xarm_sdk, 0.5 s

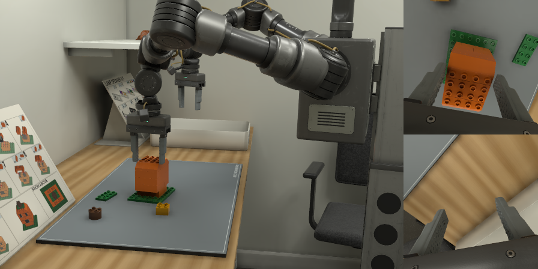R 590 -209 976, 0 0 -100, 95 -32 0, 67. L 508 305 904, 0 0 -100, 100 8 0, 66. Base. Camera -65 1488 1242, 33 -92 -20, -94 -34 2
right.set_servo_cartesian([589.6, -209.5, 976.2, -179.9, 0.0, 71.2])
right.set_gripper_position(514)
left.set_servo_cartesian([508.2, 304.7, 904.3, 180.0, 0.1, 94.6])
left.set_gripper_position(512)
base.move(0.0, 0.0, 0.0)

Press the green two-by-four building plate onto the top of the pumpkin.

right.set_servo_cartesian([589.6, -209.7, 976.0, -179.9, 0.0, 71.2])
left.set_servo_cartesian([517.9, 308.3, 916.2, 180.0, 0.1, 85.6])
left.set_gripper_position(473)
